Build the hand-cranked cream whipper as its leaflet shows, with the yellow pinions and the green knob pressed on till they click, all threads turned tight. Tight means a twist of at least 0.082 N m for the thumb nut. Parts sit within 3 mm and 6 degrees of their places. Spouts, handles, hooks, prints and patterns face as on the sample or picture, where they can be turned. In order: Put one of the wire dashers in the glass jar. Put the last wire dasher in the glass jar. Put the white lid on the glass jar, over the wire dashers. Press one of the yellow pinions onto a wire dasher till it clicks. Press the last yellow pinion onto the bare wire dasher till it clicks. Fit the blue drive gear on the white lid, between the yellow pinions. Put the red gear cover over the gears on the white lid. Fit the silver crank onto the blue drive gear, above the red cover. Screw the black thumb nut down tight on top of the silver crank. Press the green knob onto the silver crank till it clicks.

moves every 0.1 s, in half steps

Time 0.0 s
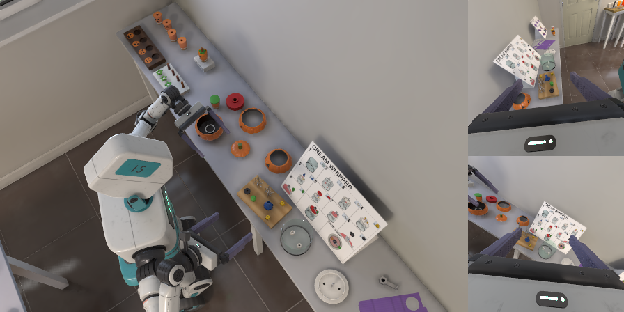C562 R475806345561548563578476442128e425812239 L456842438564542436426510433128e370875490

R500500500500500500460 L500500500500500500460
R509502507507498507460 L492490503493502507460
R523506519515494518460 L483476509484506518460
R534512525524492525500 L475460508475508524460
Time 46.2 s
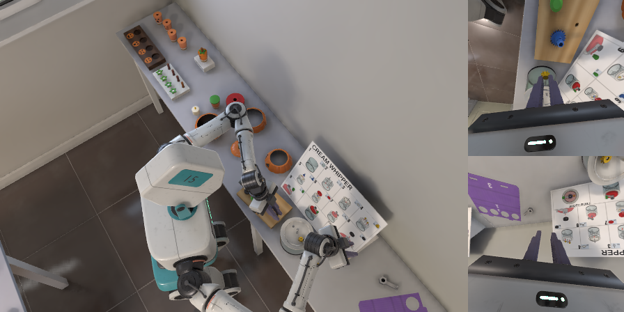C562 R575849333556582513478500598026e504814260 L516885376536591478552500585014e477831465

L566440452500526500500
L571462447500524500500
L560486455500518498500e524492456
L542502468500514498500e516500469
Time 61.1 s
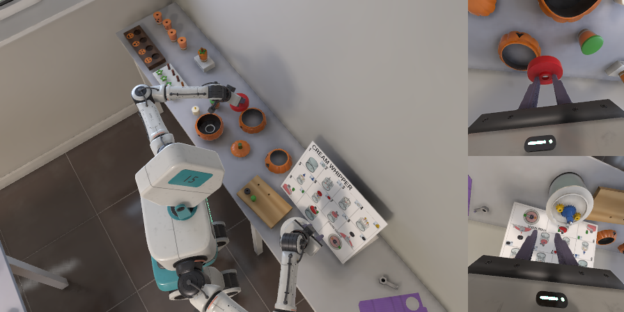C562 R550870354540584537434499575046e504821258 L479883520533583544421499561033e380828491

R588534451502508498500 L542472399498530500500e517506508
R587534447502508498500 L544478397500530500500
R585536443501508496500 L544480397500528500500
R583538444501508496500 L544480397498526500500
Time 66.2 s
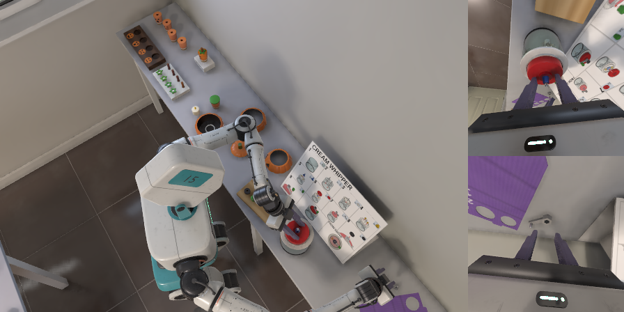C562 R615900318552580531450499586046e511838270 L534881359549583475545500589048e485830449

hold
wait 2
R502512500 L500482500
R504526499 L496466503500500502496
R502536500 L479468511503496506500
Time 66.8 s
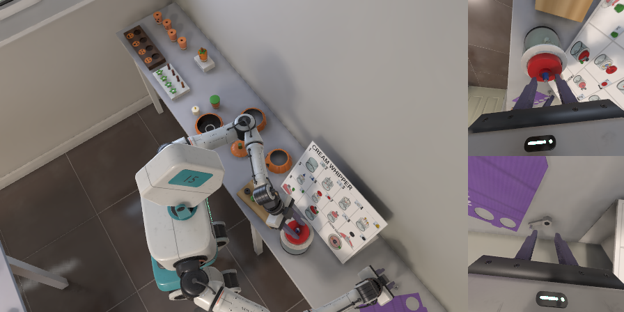C562 R615902318552580531449499586046e511840271 L533877359549584475545500589048e485828449

R502536498 L457480524503492510500
R500532500 L435498540506490513500
R500524500500500500474 L423518554509488517500e486488530
R500514500 L427528565509486517500
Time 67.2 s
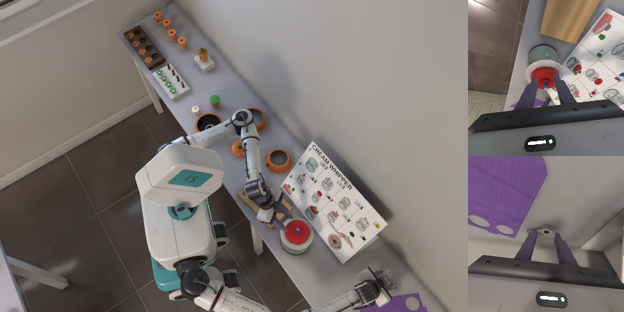C562 R616909318552580531449499586046e511843272 L521876367543589482539500592044e483825454

L434532574507484519500
L437536580507484519500
L439536582507486519500
L439536580505486520500
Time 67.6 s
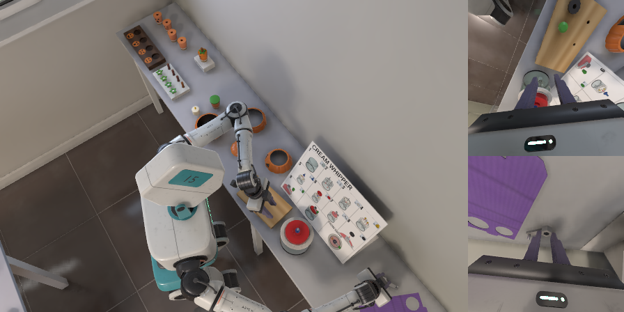C562 R616910318552580531449499586025e511843272 L506883384532594491528500596044e477828465

R500498500500500498493 L436534578505486518500
R500498500500500498504 L434534576505486520500
R500500500500500500500 L436534576505486521500e449508552
L440536575506486525500
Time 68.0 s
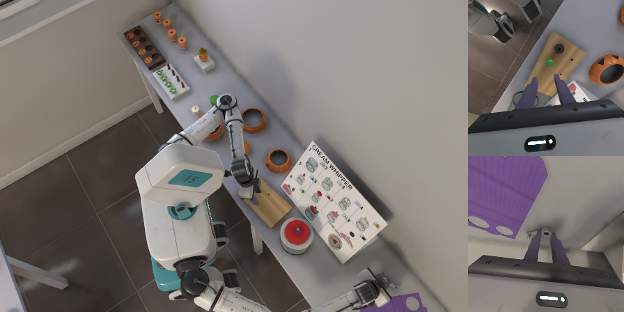C562 R616910318552580531449500586025e511843272 L494890399521598496519500598044e466831477

L444536571506486527500
L455530555504490526500
L471520535503494520500
L486510518502496512500
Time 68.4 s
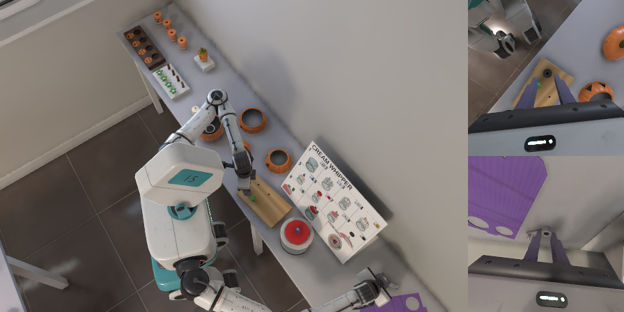C562 R616910318552580531449500586025e511843272 L483897413501600499510500600044e457834484

hold
hold
hold
R498482500 L502512500
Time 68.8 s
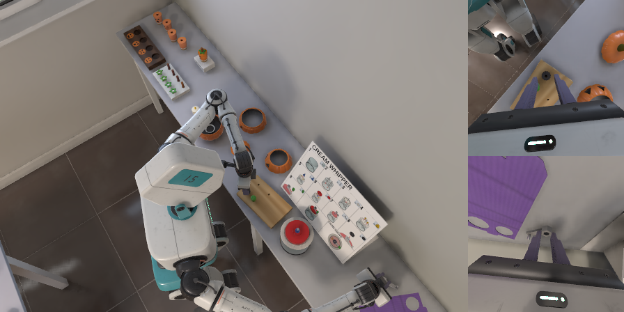C562 R616910318552580531449500586025e511843272 L482897414499600500509500600044e457834485

R492464503500502500500 L502526500
R473454512500506500500 L502534500
R449454524500512500500 L502538500
R430454530500518502500 L502534498
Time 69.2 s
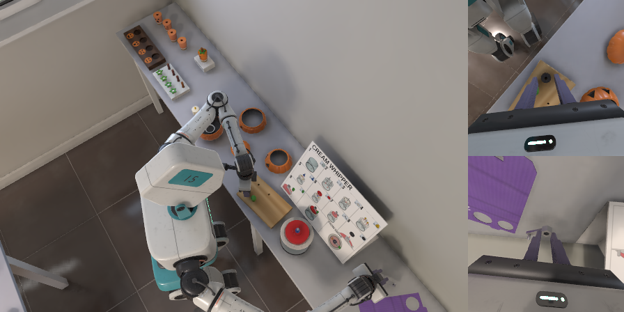C562 R610901320554579528454500589025e508838265 L483904414499600500509500600044e457837484

R421456538500520502500e480464462 L500524500502500500481
R419456540500520502500e484468472 L500512500
R421456538500520502500e490476483
R421454538500518502500e497478492
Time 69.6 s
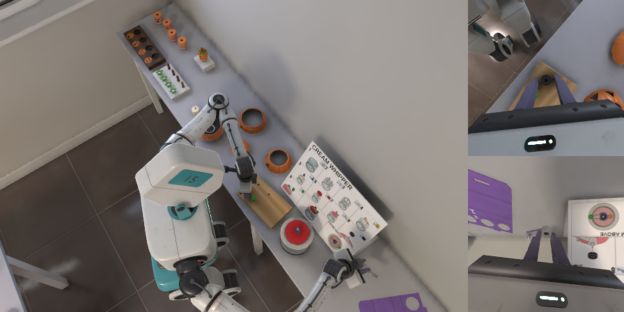C562 R592891329558579520468500595025e505831259 L483908414499600501509499600044e457839484

R421454542500518502500e503478504
R421456544500520502500e508478511
R421456544500520502500
R419458544500518502500
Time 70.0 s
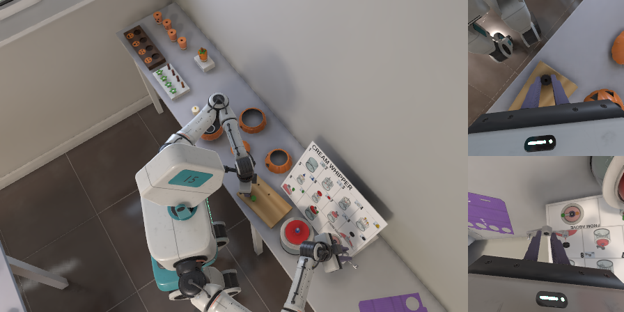C562 R577882336560579513480499598025e506827260 L483908414499600501509499600027e457839484

R419458544500518500500 L500500500500500500497
R421458544498520500500
R422458546498520502500
R420458546500520502500e526462567
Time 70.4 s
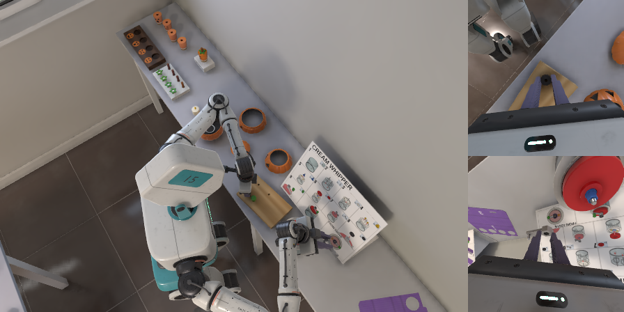C562 R558871347561579503497499600025e511821270 L483908414499600501509499600027e457839484

R418462546500518502500
R418476546500518502500
R421492544500516502500e514458581
R438504535500512500500e503448564
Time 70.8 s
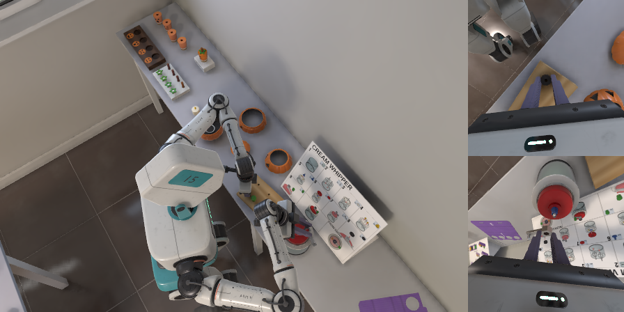C562 R540866357561579495510499600025e515813287 L483908414499600501509499600027e457839484

R459508522e496460545
R479506511500502502500e497480521
hold
hold
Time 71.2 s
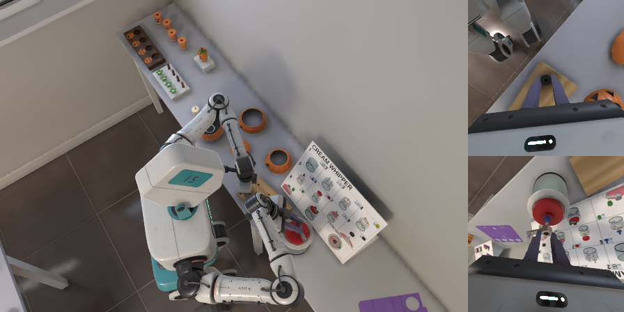C562 R534867360560579493513499599025e515807293 L483908414499600501509499600027e457839484

R502514500
R500524498
R500524498
R500520500
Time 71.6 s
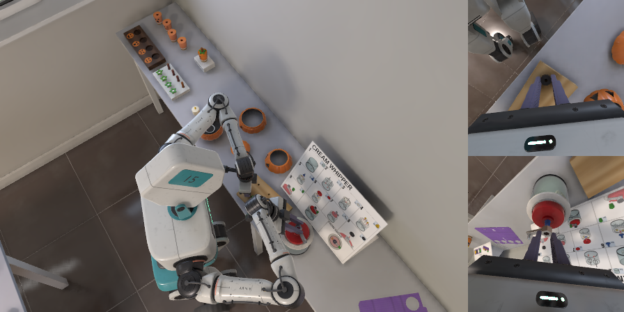C562 R534870360560579493513499599025e515810293 L483908414499600501509499600027e457839484

R500518500
R500516500
R500518500
R500518500
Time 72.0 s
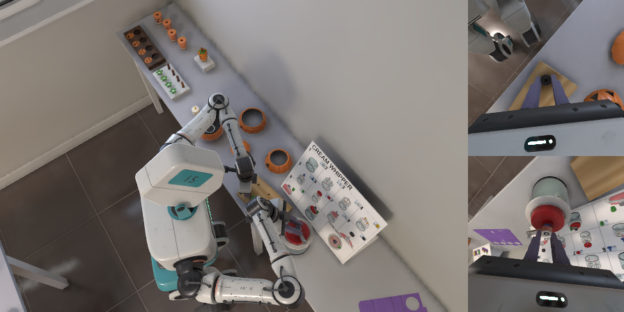C562 R534875360560579493513499599025e516812293 L483908414499600501509499600027e457839484

R500510500
R500502500500498500500
hold
R500500500
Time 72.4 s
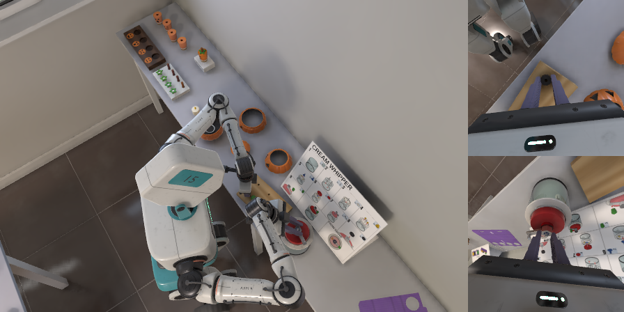C562 R534876360560579494512499599025e516813293 L483908414499600501509499600027e457839484

R500500500500500500515
hold
hold
hold
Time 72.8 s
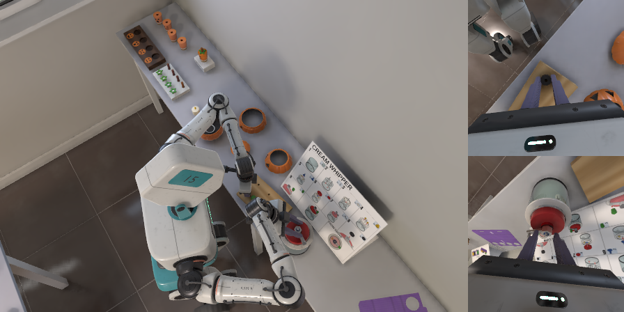C562 R534876360560579494512499599040e516813293 L483908414499600501509499600027e457839484

hold
hold
R500482500
R500466498500496500540
R497470494500482498540
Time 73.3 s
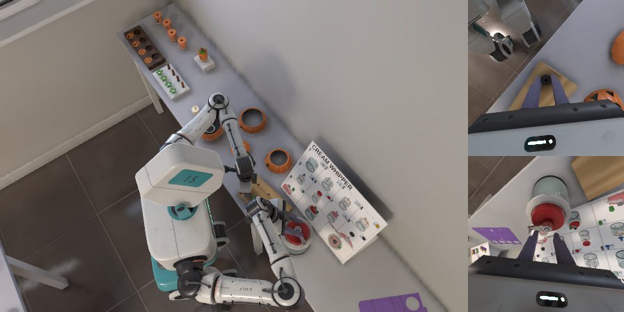C562 R534872360560579494511499599040e516811292 L483908414499600501509499600027e457839484

R497484490500470498540 L500498500
R496492488500466498540e485496436 L498482502
R496496488500466498540 L496464503
R497498490500466498525 L495454505500496498500
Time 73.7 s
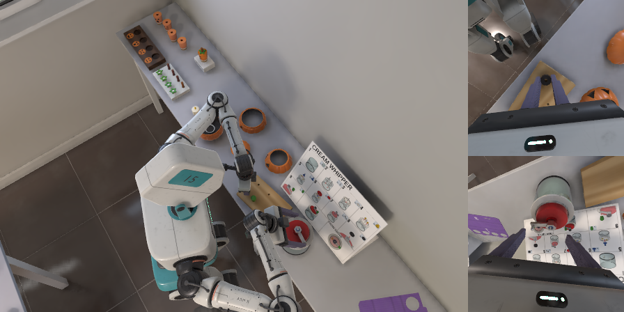C562 R533870357561578511483499599111e512810279 L482902414500600501509499600027e457837484

R497500490500464498500 L496450501500492500500e501468504
R499498492502464498500 L515450480500490502500
R501496492502466498500 L540454454500492502500
R501496492500466500500e467512436 L558458437500494500500
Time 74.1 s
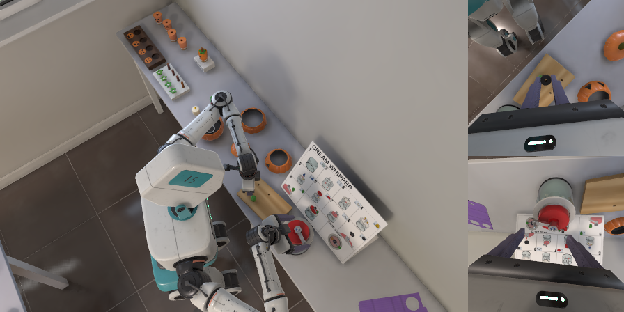C562 R533869355557577528457499590111e506815264 L487892408499600500502500600027e463831480

R499498492500466500500e463512439 L565462434500494500500
R497498492502466498500e459516441 L567464432500494500500
R495498491502464498500 L565466430500494500500
R492500489502464498500 L565462430500492498500
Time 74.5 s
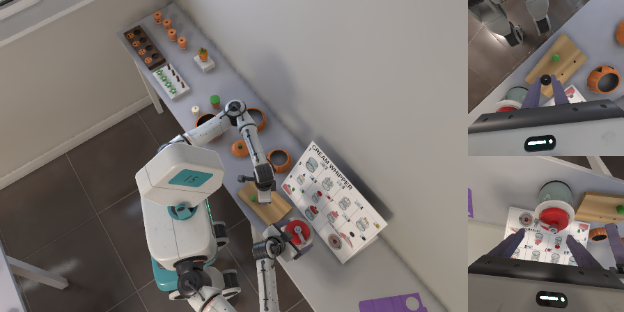C562 R532868353549576543435499576111e497818251 L502884393499600501497499600027e477826465

R490500487502466498500 L565460432500492498500
R488502488502466498500 L565458434500494498500
R486504486504464497500 L565458432500494498500
R484504484504464497500 L565458432500492498500
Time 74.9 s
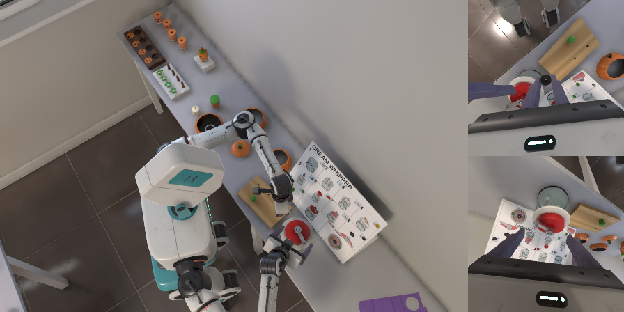C562 R529869350537574556417499556111e487823241 L516874378499600501492499600027e486821447

R486502484504466497500 L563458432500492498500
R488502488505470495500 L563466432500492498500
R493504493506476497500 L559480435500492498500
R499514508502486500500 L545498447500494498500
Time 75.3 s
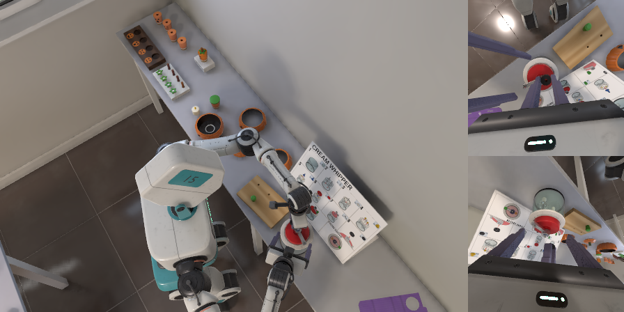C562 R527870348526572565408499538111e479826236 L529868363498600501486499599027e489816426

R507528523 L527514466500496498500
R513540536 L514514486
R516546544
R518546544e548500536
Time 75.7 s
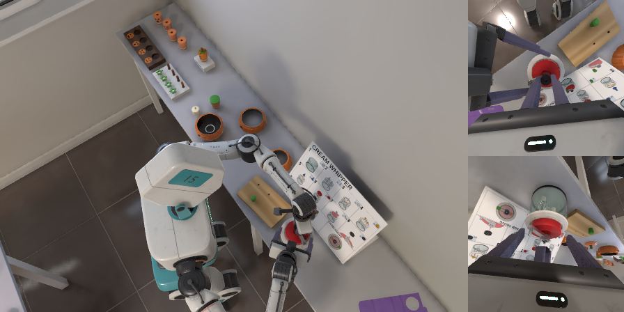C562 R530879357525572565407499537111e487827241 L531870360499600501485499599027e490817419

R516542538
R512530527
R506522515
R503518508
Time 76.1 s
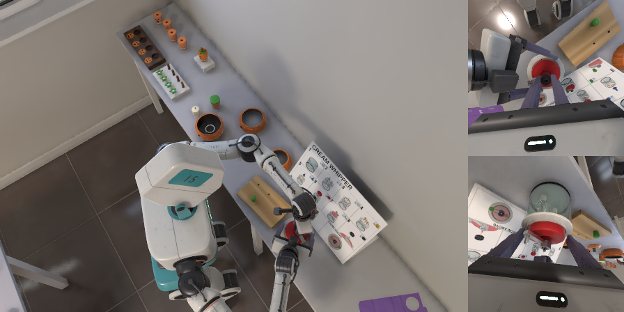C562 R532885362525572565407499537111e494828246 L531870360499600501485499599027e490817420

R501520504
R498524498
R495532497
R495534497496500503500
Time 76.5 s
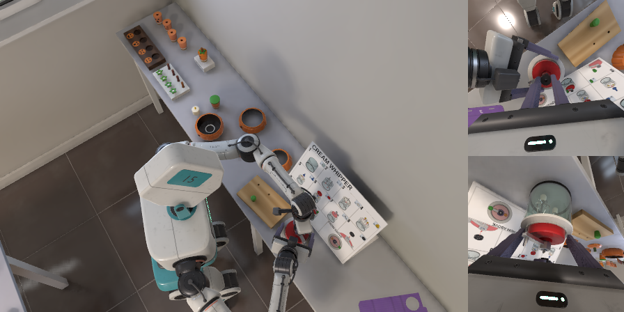C562 R532886363527569567407500537111e494829246 L531870360499600501485499599027e490817420

hold
hold
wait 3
L506500499
hold
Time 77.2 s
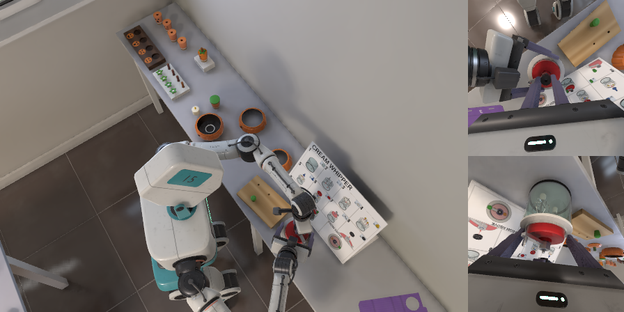C562 R532886363527569567407500537111e494829246 L531870360499600501485499599027e490817420

hold
hold
L504510501
L507516503498500498500
L507516503
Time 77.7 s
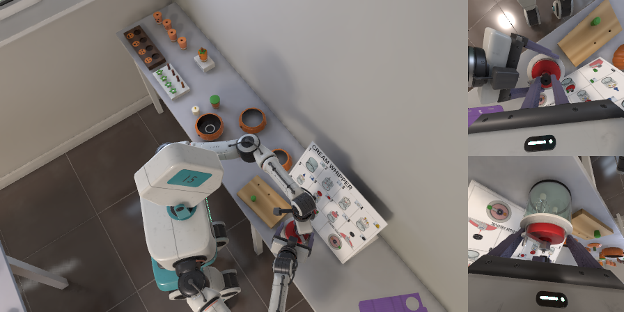C562 R532886363527569567407500537111e494829246 L532872360500600500485499599027e490818421

L504512501
L502512500
L502512500
L502508500
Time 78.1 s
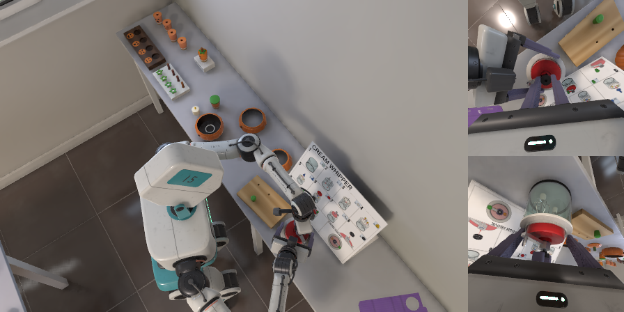C562 R532886363527569567407500537111e494829246 L532874360500600500485500599027e490819421

hold
hold
L502506500500546502500e498496500
L502506500500592502500
L502506502500608500500
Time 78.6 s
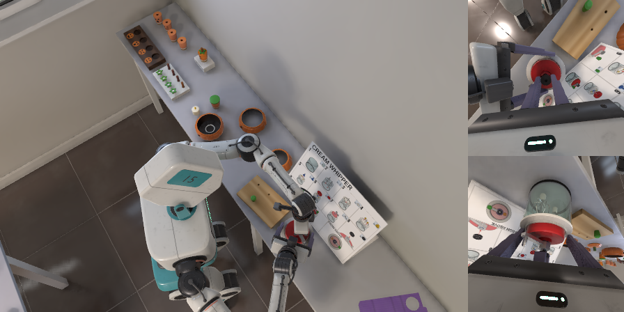C562 R532886363527569567407500537111e493830246 L532874360500600500518500598027e490818421

L502506502500610500500
L502506502500610502500e500502500
L502506502500612502500
L502506502500612500500
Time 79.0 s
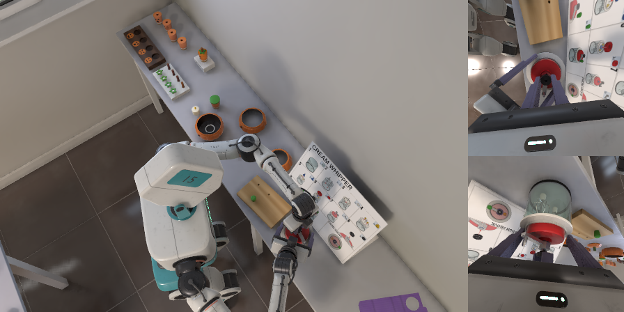C562 R532886363527569567407500537111e494830246 L532874360500600500584500554027e490819421

L502506502500610500500
L504506501502610500500e498498502
L504506501502610500500
L504506501502610500500
